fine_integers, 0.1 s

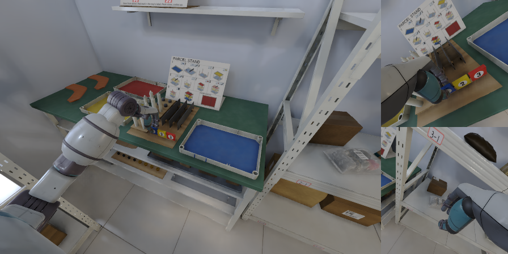R 589 -512 367, 1 1 -100, 100 0 1, 28, tips 21 34 153, 30 82 155, 6 82 155. L 677 450 52, 1 1 -100, -100 0 -1, 6, tips 21 -42 153, 34 -69 155, 9 -69 154. Base. Head 23 42. Camera 208 32 594, 69 29 -67, 39 -92 0
58950,-51224,36729,22205,22135,217,2763,2110,3406,15306,2972,8231,15477,588,8186,15451,67653,44978,5238,-22126,22146,31,627,2120,-4226,15327,3400,-6857,15520,894,-6930,15442,0,0,0,3961,7338

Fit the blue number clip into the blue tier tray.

58934,-51234,36742,22204,22134,221,2819,2108,3369,15313,2969,8255,15482,590,8128,15383,67621,44910,7675,-22118,22152,35,0,2430,-6724,14475,3157,-5854,15023,797,-5837,14885,-2,17,1,3984,7338
